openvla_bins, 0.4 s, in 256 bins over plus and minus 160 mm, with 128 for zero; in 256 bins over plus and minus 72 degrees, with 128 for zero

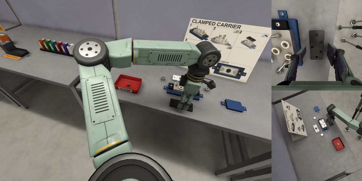R 232 47 576, 0 68 73, -32 70 -64, 66. Camera 497, 0 -68 -73

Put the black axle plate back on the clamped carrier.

128 130 131 128 128 128 141
